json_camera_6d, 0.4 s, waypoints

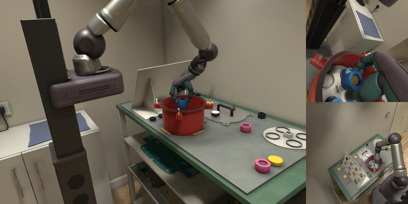R 131 -10 952, 11 90 42, -96 -1 27, 38, tips 15 19 124, 24 72 125, 6 71 125, -10 43 56, -22 42 51. Base. Camera 471, -8 -94 -33
{"arm": {"position": [0.131, -0.010, 0.952], "rotation": [-0.244, 0.435, -0.867, -0.964, -0.010, 0.267], "gripper": 0.038, "thumb": [0.015, 0.019, 0.124], "index": [0.024, 0.072, 0.125], "middle": [0.006, 0.071, 0.125], "ring": [-0.010, 0.043, 0.056], "little": [-0.022, 0.042, 0.051]}, "base": [0.000, 0.000, 0.000]}

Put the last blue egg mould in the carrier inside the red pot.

{"arm": {"position": [0.124, 0.028, 0.940], "rotation": [-0.244, 0.435, -0.867, -0.964, -0.010, 0.267], "gripper": 0.023, "thumb": [0.016, 0.030, 0.123], "index": [0.024, 0.066, 0.124], "middle": [0.006, 0.066, 0.124], "ring": [-0.010, 0.043, 0.056], "little": [-0.022, 0.042, 0.051]}, "base": [0.000, 0.000, 0.000]}
